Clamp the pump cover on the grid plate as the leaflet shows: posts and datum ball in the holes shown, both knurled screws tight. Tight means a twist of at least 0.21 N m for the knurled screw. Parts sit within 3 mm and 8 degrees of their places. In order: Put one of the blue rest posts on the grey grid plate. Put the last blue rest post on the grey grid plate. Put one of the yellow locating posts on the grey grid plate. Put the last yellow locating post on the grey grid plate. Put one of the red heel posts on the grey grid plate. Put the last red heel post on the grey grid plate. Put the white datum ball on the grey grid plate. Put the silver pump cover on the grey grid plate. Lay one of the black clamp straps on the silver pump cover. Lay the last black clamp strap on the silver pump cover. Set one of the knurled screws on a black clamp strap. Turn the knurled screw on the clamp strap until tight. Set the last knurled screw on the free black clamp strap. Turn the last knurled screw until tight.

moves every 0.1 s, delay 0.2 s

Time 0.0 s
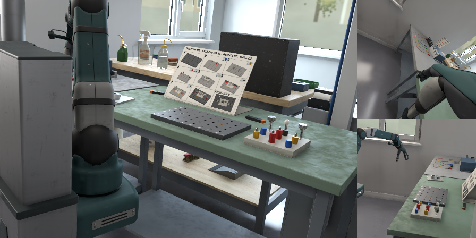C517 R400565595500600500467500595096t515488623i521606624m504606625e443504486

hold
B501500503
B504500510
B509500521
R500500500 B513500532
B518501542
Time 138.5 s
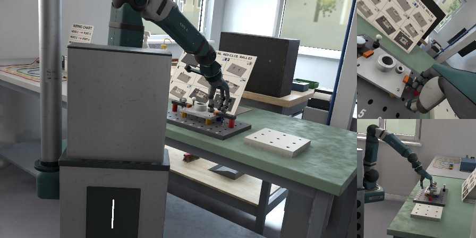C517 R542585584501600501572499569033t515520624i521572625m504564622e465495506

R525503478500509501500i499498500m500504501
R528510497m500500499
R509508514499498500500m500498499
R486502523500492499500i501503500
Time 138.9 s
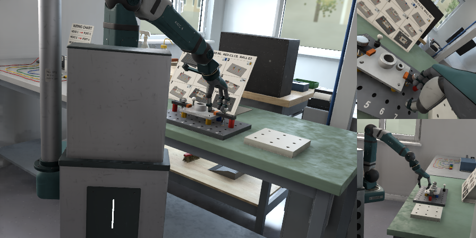C517 R544584577500600501577499564040t515520624i521575626m504575626e463495504

R476501530500490499500i502508501m500499500
R479498517i502512502
R485494491499500501500m502511504
R503496473499506501500i500501500m501510503
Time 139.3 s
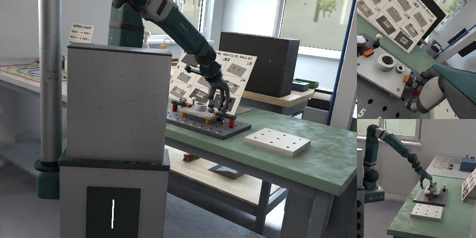C517 R543585583501600501573499568032t515520624i521569625m503564622e466495507

R525503478500508501500i500498500m500503501
R528510498
R509507514499498500500m500498500
R486502523500493500500
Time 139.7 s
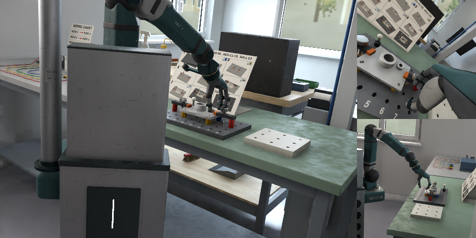C517 R544585577500600500577500564040t515520624i521575626m505575626e463495504

R477502530500490500500i501509501
R479499517i501512501m501503500
R485495490499500500500i501506500m501511503
R503496473500506501500i500501500m501511503
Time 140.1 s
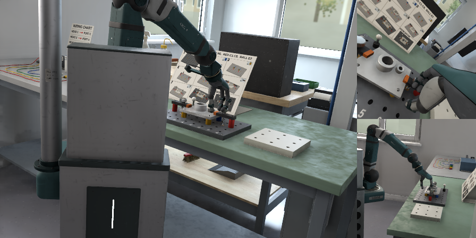C517 R543585583500600501573499568032t515520624i521570625m503564623e466495507

R525503478500509501500i500498500m500504501
R528510498m500499500
R509508514499498500500
R486502523500492499500
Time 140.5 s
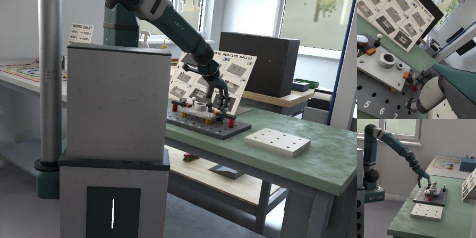C517 R544585577500600501577500564040t515520624i521575625m504575626e463495504

R477501530500490499500i502509502
R480498517i502512502
R486494490499500501500m502511503
R502496473499506501500i499500500m501511503
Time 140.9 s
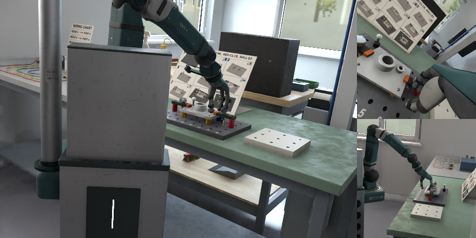C517 R543586583501600501573499568032t515520624i521570625m503564622e466495507

R524504478500508501500i499498500m500504501
R528510498m499500500
R509507514499498500500m500498500
R486501523500493500500
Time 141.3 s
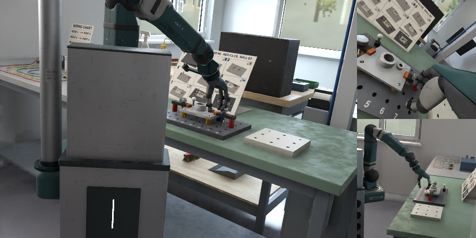C517 R546586577500600500577500563040t515520624i521574626m504575626e466495506

R477501530500490500500i502508501
R480499517i502511501
R486495490499500500500m501511503
R502496473500506501500i500501500m501511503
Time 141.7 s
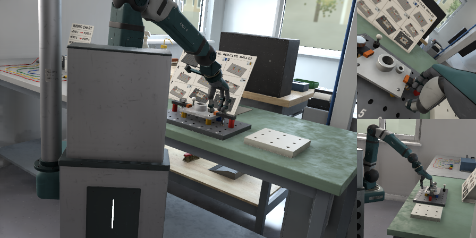C517 R543586583500600501573499568032t515520624i520570625m503564623e466495507

R524504478500509501500i500498500m500505501
R528510497m500500499
R509507514499498500500m500498499
R486501523500492499500
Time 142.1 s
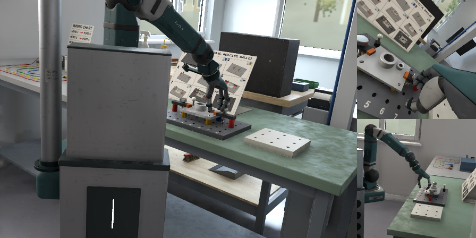C517 R544585577500600500577500564040t515520624i521575625m505576626e463495505

R477501530500490499500i501509502m500499500
R480499517i501512502
R486494490499500501500m501511504
R501495473500506501500i500501500m501511504
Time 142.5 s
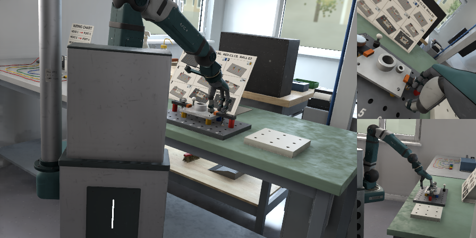C517 R543586583501600501573499568032t515520624i521570625m503564622e466495507

R520502478500508500500i500498500m500504501
R528509490499506500500m500499500
R522508496499504501500
R510502497500502500500
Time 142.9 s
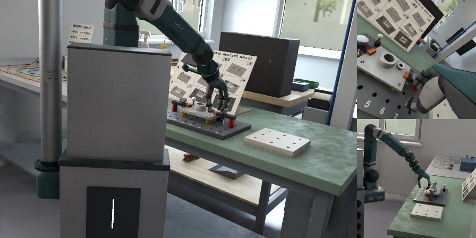C517 R543585577501600501576499564040t515520624i521575626m504576626e463495504

R504500499
R502501500
hold
hold
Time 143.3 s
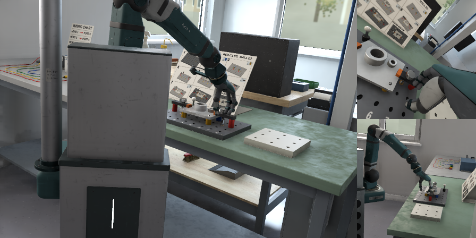C517 R549587576500600500579500562039t515520624i521574626m504573626e466495507

R491499512500496500500
R482500524500492500500
R476500530500490500500
R475500529500491500500i501509501
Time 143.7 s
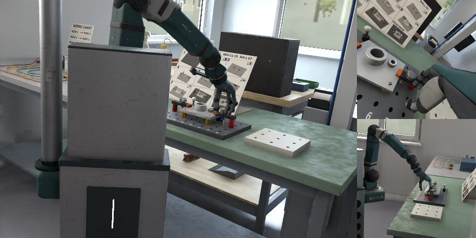C517 R548587578500600500578500563038t515520624i521573626m504573626e467495507

R482497505500497500500i502509501m501507501
R493494478500504501500i501502500m501511503
R514499472500508501500m501508502
R530507487499508501500i500499500m501502500
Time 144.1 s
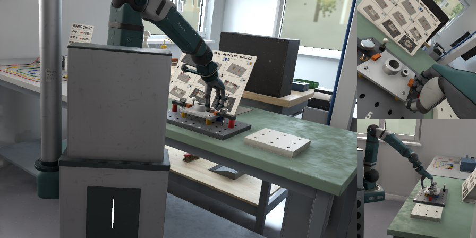C517 R540585582501600500572499569038t515520624i521574625m504571625e462495503

R521511507499502501500m500499500
R497505519500495500500
R479501526500491499500
R477500527500491500500i502511502
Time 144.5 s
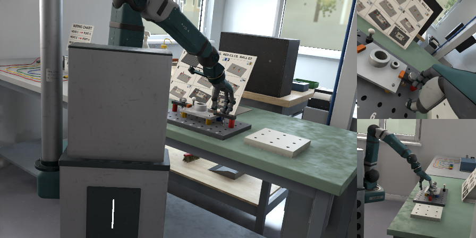C517 R548587578499600500578500563036t515520624i520567624m504575625e466495507

R483496505499496500500i501510501
R493494479499503501500i500502500m501511503
R514499473500508501500m501508502
R530508487500508500500i499498500m500502500
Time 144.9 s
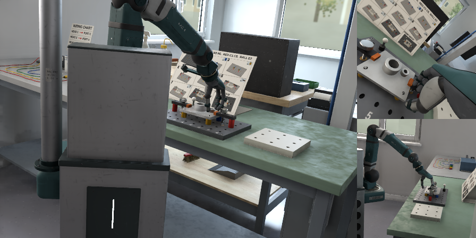C517 R540586584501600500572500570037t515520624i522575626m504569624e465495506

R520511507499502500500i500498500m500499500
R497504519500495500500
R479501526500491500500i501506501
R477500531499489499500i502511502
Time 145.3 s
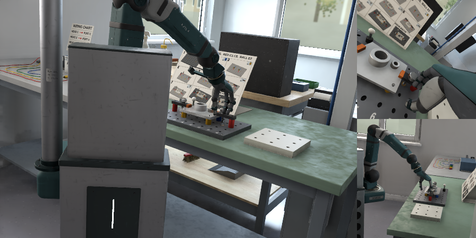C517 R547587579500600500577500564035t515520624i519566624m504575626e466495507

R482492525497485495500i502512502
R488487519494481491500i501507501m504509502
R501486508492479487500i500500499m502506501
R509490504492479485500i499497499m500501500
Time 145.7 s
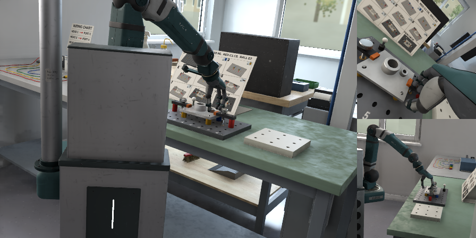C517 R540585587505600498566498575038t515520624i522575626m504571625e465495506

R513496504491479483500
R515500503490480483500
R515503502490480483500
R514506503491482483500
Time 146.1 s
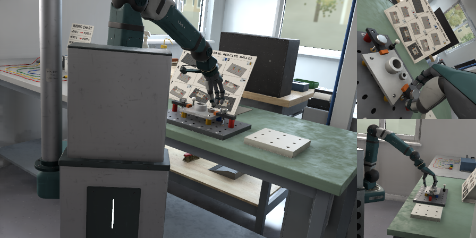C517 R544581588525596492544496590039t515520624i521574625m504574625e466495507

R509511502494488489500
R503514500t500505500i500496500m500495500
R500514500
R500510500m500495500
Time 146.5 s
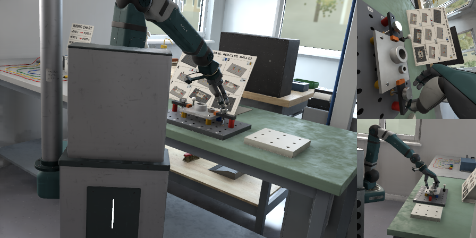C517 R551584589548587490520500598039t515520624i521573625m504574625e469495510

R500505500t500504500i500497500m500495500
R500503500t500504500i500497500m500495500
Ri500497500m500495500
Rt500499500i500497501m500499500
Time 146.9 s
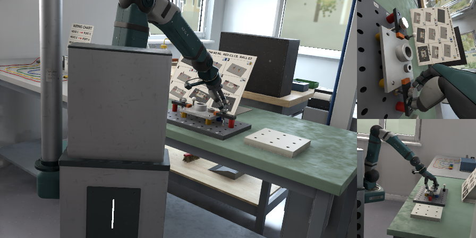C517 R551587589548587490520500598029t515525624i521569625m504568625e470495511

Ri500497501
R500500500500501501500i500496500
R502499500502507507500t501509499i500496499m500496499
R503498500505515513500t502522494i500488495m500492497
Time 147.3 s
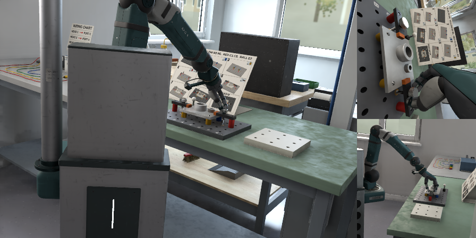C517 R551588589548587490520500598026t515525624i521566626m504566626e470495511

R504498500506519517500t503534487i499480492m501488495
R505498500507520516500t504535485i499478491m501487495
R505498499508521515500t505535485m501486495
R505498498509522513500
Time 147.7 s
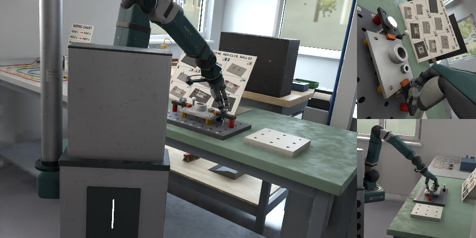C517 R551588589532594488536500593022t514528624i521564625m504565625e472496513

R505498498510523513500t508535485
R506498497511523512500t510535485
R506498496511523511500
R506498495512523509500
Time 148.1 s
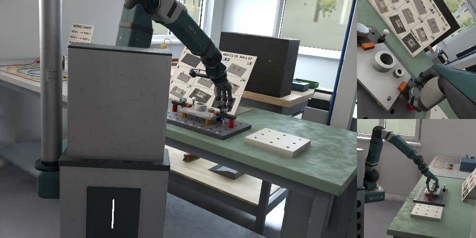C517 R551588589506600494565500576020t509528624i522562625m505565625e474496514

R505498494513523508500t513535485m500485494
R505499494513522507500
R504499495509514505500
Rt514535485
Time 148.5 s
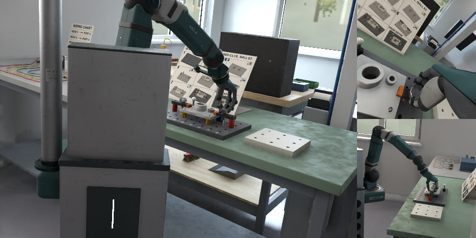C517 R552588589495600508583500556020t509529624i523562625m505565625e473496513

R503499497501502500500
Rt515535484
R503499497501502500500
R502499496507509502500t516536484i497479491
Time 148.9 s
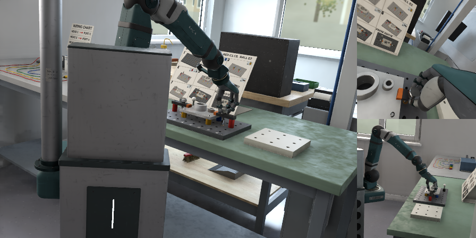C517 R552588589492598516589500545020t510529624i523563625m504564625e473496513

R502499494512516504500
R503499494510514504500
hold
Rt516536484m500487495
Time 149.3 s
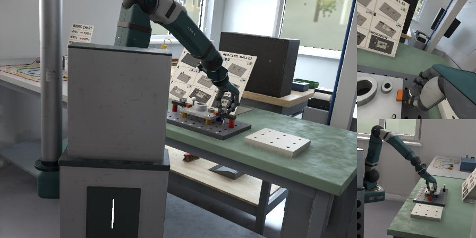C517 R552587589491596527594500533020t511529624i523563625m504564625e472496512

R502499497
Rt513528490i497483493m500490496
R502498497t504510498i499494498m500497499
R502497497t499499500i500501500m501501500
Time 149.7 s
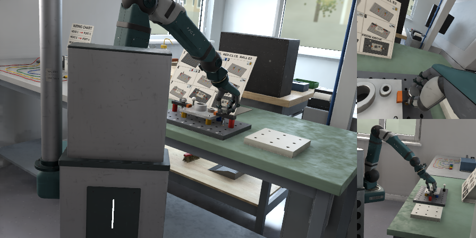C517 R552588589490595529595500531020t512528624i523563625m504564625e472496512

Rt500497500i500503500m501503500
Rt500496500i500505500m501505500
Rt502491500i499510500m500510500
R500498499t503492500i498508500m500507500
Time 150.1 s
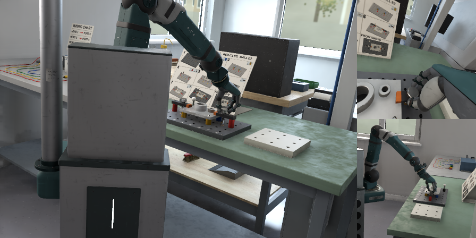C517 R553587588490595529595500530026t512525624i524566625m505566625e471496511

R500492500t503496500i498504500
R500482500
R500469500t501502500
R500458499
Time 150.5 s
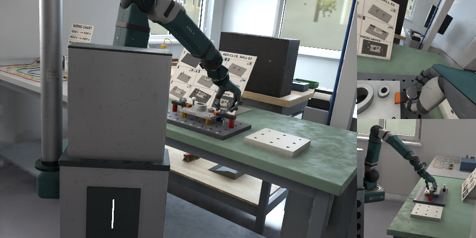C517 R553585588491595529595500530041t514518624i522574625m505574625e471496511

R496453497498497499500
R491456494496495498500t500494500i500506500m499506500
R485468489494491497500t500487500i500513500m499513500
R481481485492489496500
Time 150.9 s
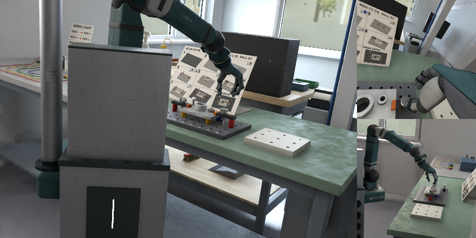C517 R552568587491596527595500532039t515520624i521574625m505574625e465495506

R481492485492489496500m500508500
R485497488493491497500
R491499494496494498500
hold
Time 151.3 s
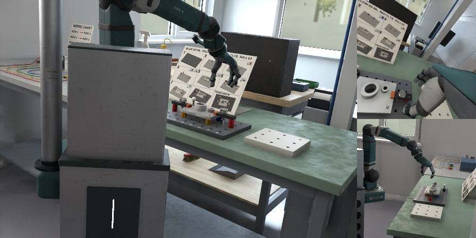C517 R544561580494599516589498546064t515507624i522586625m504587625e457496499

hold
hold
hold
hold
